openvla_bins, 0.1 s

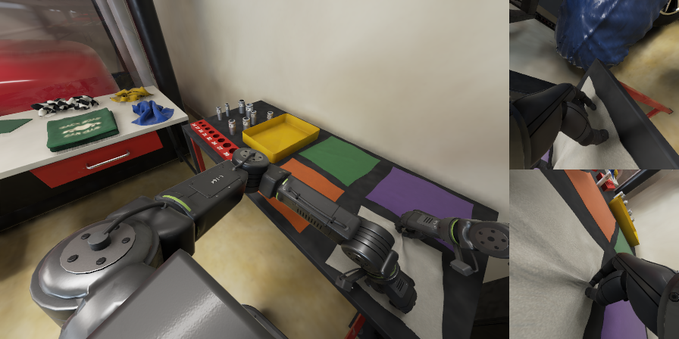R 452 192 518, 21 59 78, -58 -57 59, 0, tips 13 33 103, 14 46 104, 6 38 53, -9 36 47, -18 35 43. L 303 296 407, 19 57 80, -71 -49 51, 25, tips 12 -13 104, 13 -66 105, 5 -36 62, -8 -34 55, -18 -33 50. Base. Head 36 44. Camera 510, 0 -72 -69

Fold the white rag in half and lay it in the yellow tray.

128 128 128 128 128 128 0 128 128 128 128 128 128 128 128 128 128 128 128 128 128 128 128 128 129 128 128 128 79 128 128 128 128 128 128 128 128 128 128 128 128 128 128 128 128 128 128 128 128
